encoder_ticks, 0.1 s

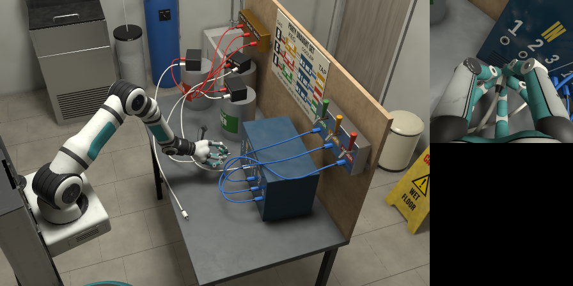R joints -23 61 96 -127 50 -92, 756 121 109, 85 -32 -41, -45 -85 -27, 12, tips 0 -14 141, 16 -6 143, 8 11 140, -7 12 141, -13 -6 141. Torso joints 753. Base. Camera -19 -1020 1452, 40 62 -68, 84 -54 0
1791,2748,3141,608,2622,1001,12,0,-14,141,16,-6,143,8,11,140,-7,12,141,-13,-6,141,753,0,0,2048

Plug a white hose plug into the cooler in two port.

1835,2756,3123,560,2607,1008,0,0,3,129,-14,5,115,-8,-11,119,7,-11,120,14,6,119,753,0,0,2048
